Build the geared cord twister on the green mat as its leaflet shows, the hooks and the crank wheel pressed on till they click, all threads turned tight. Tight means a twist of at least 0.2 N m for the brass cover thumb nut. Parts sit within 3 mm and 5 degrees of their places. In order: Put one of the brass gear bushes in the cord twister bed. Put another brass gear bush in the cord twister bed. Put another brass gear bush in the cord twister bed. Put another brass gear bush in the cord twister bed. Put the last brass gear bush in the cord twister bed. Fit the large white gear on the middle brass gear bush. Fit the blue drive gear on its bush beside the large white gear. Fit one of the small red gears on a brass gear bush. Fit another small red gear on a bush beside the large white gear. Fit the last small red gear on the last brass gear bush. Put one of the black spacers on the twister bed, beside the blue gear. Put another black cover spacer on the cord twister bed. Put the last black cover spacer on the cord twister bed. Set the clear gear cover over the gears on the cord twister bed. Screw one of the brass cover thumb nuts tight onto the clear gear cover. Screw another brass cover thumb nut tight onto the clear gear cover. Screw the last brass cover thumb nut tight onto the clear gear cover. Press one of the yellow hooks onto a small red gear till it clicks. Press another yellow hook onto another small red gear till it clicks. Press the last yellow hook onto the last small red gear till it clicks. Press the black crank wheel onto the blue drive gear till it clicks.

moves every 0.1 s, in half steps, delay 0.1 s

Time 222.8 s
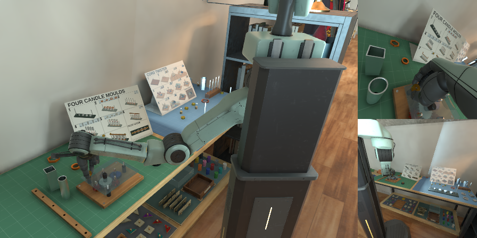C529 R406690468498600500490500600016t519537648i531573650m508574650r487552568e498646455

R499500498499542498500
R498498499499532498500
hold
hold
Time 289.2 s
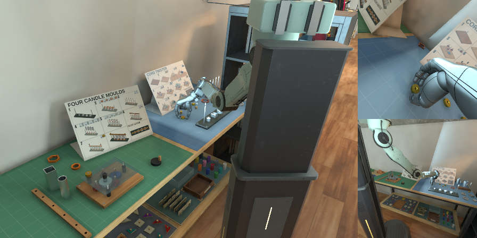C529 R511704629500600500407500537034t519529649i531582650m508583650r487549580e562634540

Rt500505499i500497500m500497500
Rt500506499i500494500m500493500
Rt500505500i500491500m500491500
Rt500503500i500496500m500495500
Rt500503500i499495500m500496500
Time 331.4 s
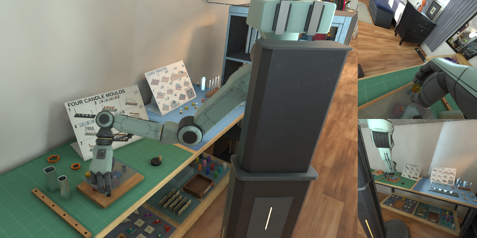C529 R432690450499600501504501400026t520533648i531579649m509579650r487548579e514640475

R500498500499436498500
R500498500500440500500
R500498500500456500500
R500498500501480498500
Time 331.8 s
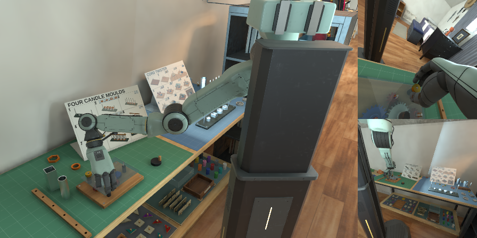C529 R432690450499600499550500413026t520533648i531579649m509579650r487548579e499625473

R500498500
hold
hold
R500500500500502500500t499502501i500498501m500496500
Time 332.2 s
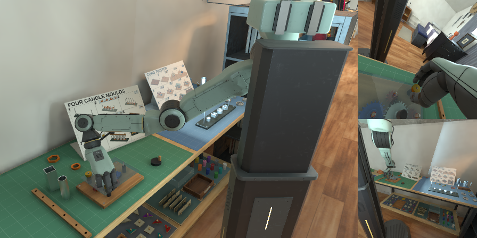C529 R432690450500600500554500416026t520533648i531579649m509579650r487548579e496621472

R500500500500504500500t499503501i500497501m500494500
R500500500500506500500t500504500i500495500m500494500
R500500500500506500500t500502499m500499499
R499500502500506500500t501515496i499493498m499493497r500500499
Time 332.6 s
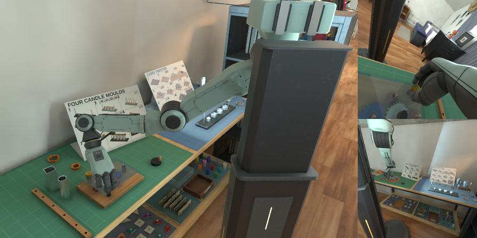C529 R432690450500600500551500414021t519535649i531575650m509576651r487548579e496622472

R499500502500510500500t503529490i498488496m499486494r500500496
R502500501500530500500t504533487i498486494m499483492
R502500499502550501500t503526491i498489496m499486494r500500496
R502500499499560502500t503528490i498488496m499484493r500500497
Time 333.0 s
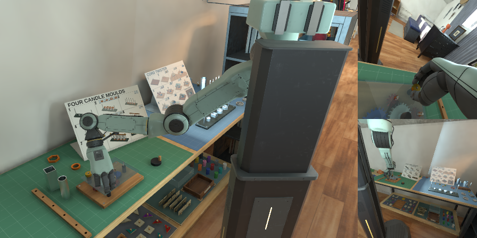C529 R432690450501600500536500407016t520538648i531573649m509575650r487548576e500626474

R502500499499566502500t504532487i497487495m499483492r500500497
R502500501500572500500t504536485i497485494m499481491r500501497
R502500499500576500500t504535485r500501497
R502500499499576502500m498481491r500501497
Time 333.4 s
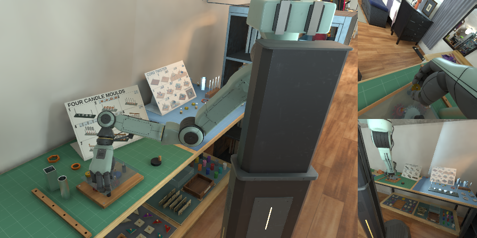C529 R432690450500600500483500401016t519538648i531573649m509576650r487549572e515641475

R502500499499576502500t504534486i497486495r500501497
R501500498500576500500t504532487m498482492
R501500498500572500500
R500500500502570501500t504531487i498486495r500502499
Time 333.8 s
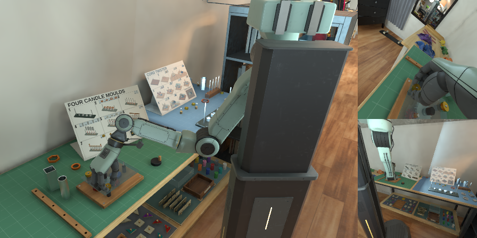C529 R432690450500600500431500427016t519539648i530573649m507575650r487550568e531651473

R500500500502568501500
R500498500500566500500
R500498500500564500500t503530488
R500498500502564501500
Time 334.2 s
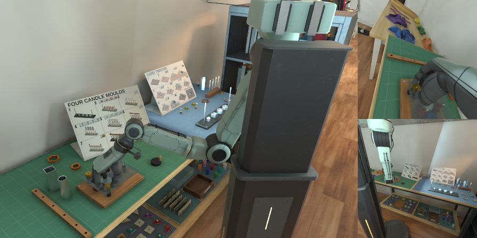C529 R432690449501600499404500471015t519539648i531573649m506575650r487552567e541656469

R500498500502564501500t503529489i497486495m501484493
R500498500500566500500
R500498500500566500500t503528489
R500500500502568501500i497487495
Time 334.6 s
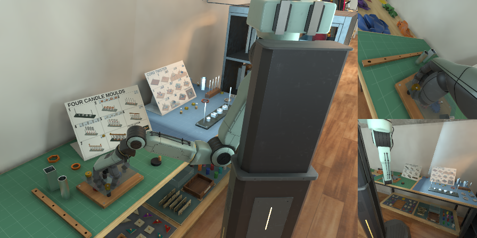C529 R432690449500600499402500521016t519539648i531573649m508575650r487552567e544657465

R500498500502568501500
R500498500501570498500t503527490m499485493
R500498500501574498500
R500498500500578500500
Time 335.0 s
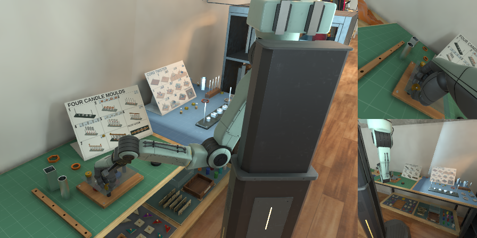C529 R432690449500600499427500569016t519539648i531573649m508575650r487552567e538654459

R500498500500578500500
R500498500501578498500t503529489i497486495m500484493
R501498502501564498500
R501498502501532498500
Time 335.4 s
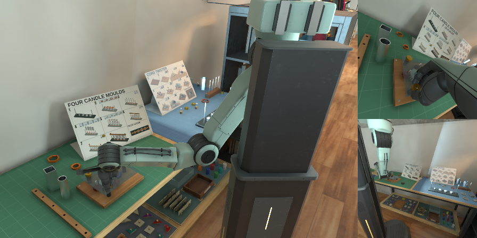C529 R431690449499600500479500598016t519539648i531573649m508575650r487552567e524645451

hold
R502498501500500500500
hold
R502498501
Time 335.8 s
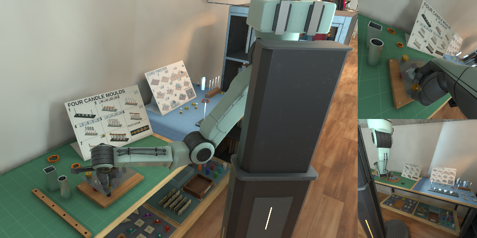C529 R431690449500600500487500599016t520539648i531573649m508575650r487552567e520642449

Rt501517495i498492498m500491497
R502498501500496500500t500502500i500499500m500499500
R502498501500494500500t500499500i500501500m500501500
R502498501498494499500
R502500501498480499500t500500499i500501499m500501499
R502500501500448500500t500500499
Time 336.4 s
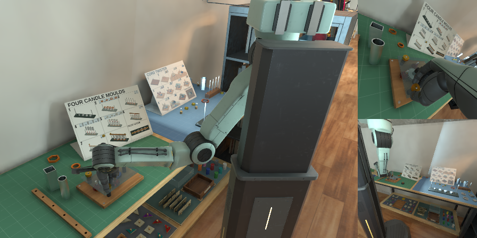C529 R432690449500600500484500599020t520536649i532576650m508576650r487552567e521642450

R502500501499426502500t500498500i500503500m500503500
R502500501499422502500t500497500m500503500
R502500501499422502500t500498500m500502500
R500500500499424502500i499500500r500498505
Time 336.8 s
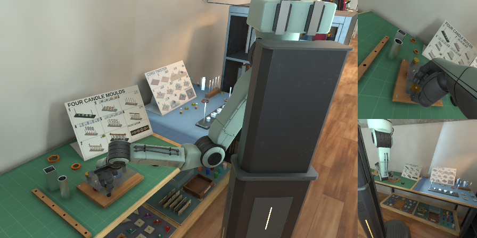C529 R432690449501600500440500580025t520534648i532578649m508579650r487552567e533651455

R500500500499428502500r500499506
R502500501499432502500i499500500r500499506
R502498501499432502500r500499506
R502498501498434501500r500498505
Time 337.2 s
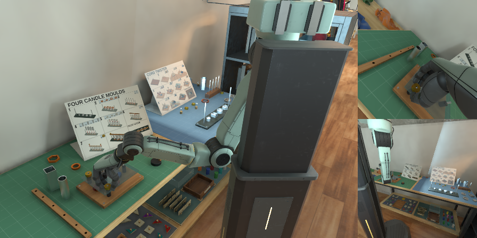C529 R432690449500600501407500536026t520534648i531578649m508580650r487551573e542656462

R499500502498436501500r500498504
R499500502498436499500r500499502
R500500500498436499500
R500500500498434501500
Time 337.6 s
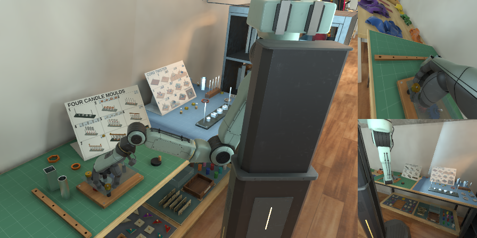C529 R432690449500600501401500487026t520534648i530579649m508580650r487548579e543657467

R499498502498434501500
R498498501500434500500
R498500499500430500500
R498500499498428499500
